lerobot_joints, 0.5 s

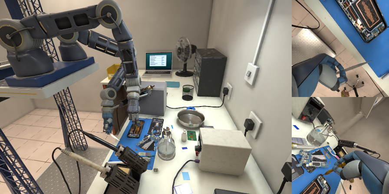R joints -19 75 7 99 103 -56 -5, 627 -95 94, 4 -20 -98, 17 -96 20, 0, tips 20 36 102, 20 49 106, 4 41 103, -9 32 50. L joints 32 111 40 117 19 -31 46, 468 -118 24, 15 -94 -31, 10 -30 95, 0, tips 15 -31 90, 16 -42 92, 6 -37 58, -8 -35 50. Torso joints 722. Camera 813 -630 516, -21 87 -45, 98 20 -6
{"right_j1.pos": -18.9, "right_j2.pos": 75.2, "right_j3.pos": 6.7, "right_j4.pos": 99.2, "right_j5.pos": 103.4, "right_j6.pos": -56.3, "right_j7.pos": -5.0, "right_grip.pos": 0, "right_thumb_x.pos": 19.5, "right_thumb_y.pos": 36.3, "right_thumb_z.pos": 101.6, "right_index_x.pos": 20.2, "right_index_y.pos": 48.7, "right_index_z.pos": 105.7, "right_middle_x.pos": 4.3, "right_middle_y.pos": 40.8, "right_middle_z.pos": 103.0, "right_ring_x.pos": -8.5, "right_ring_y.pos": 32.1, "right_ring_z.pos": 49.6, "left_j1.pos": 32.1, "left_j2.pos": 110.6, "left_j3.pos": 40.5, "left_j4.pos": 117.1, "left_j5.pos": 18.8, "left_j6.pos": -31.4, "left_j7.pos": 45.6, "left_grip.pos": 0, "left_thumb_x.pos": 14.9, "left_thumb_y.pos": -30.9, "left_thumb_z.pos": 90.0, "left_index_x.pos": 16.5, "left_index_y.pos": -42.0, "left_index_z.pos": 91.8, "left_middle_x.pos": 5.7, "left_middle_y.pos": -37.1, "left_middle_z.pos": 57.6, "left_ring_x.pos": -8.4, "left_ring_y.pos": -35.1, "left_ring_z.pos": 50.5, "t1.pos": 722.5}

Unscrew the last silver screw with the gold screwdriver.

{"right_j1.pos": -13.0, "right_j2.pos": 78.7, "right_j3.pos": 11.9, "right_j4.pos": 85.5, "right_j5.pos": 123.3, "right_j6.pos": -66.8, "right_j7.pos": -8.9, "right_grip.pos": 0, "right_thumb_x.pos": 15.5, "right_thumb_y.pos": 40.6, "right_thumb_z.pos": 100.1, "right_index_x.pos": 18.5, "right_index_y.pos": 41.2, "right_index_z.pos": 103.1, "right_middle_x.pos": 4.5, "right_middle_y.pos": 40.8, "right_middle_z.pos": 103.1, "right_ring_x.pos": -8.5, "right_ring_y.pos": 32.0, "right_ring_z.pos": 49.6, "left_j1.pos": 32.1, "left_j2.pos": 110.6, "left_j3.pos": 40.5, "left_j4.pos": 117.1, "left_j5.pos": 18.8, "left_j6.pos": -31.4, "left_j7.pos": 45.6, "left_grip.pos": 0, "left_thumb_x.pos": 15.6, "left_thumb_y.pos": -34.0, "left_thumb_z.pos": 88.6, "left_index_x.pos": 16.9, "left_index_y.pos": -39.0, "left_index_z.pos": 90.1, "left_middle_x.pos": 5.7, "left_middle_y.pos": -37.2, "left_middle_z.pos": 57.6, "left_ring_x.pos": -8.4, "left_ring_y.pos": -35.1, "left_ring_z.pos": 50.4, "t1.pos": 722.4}
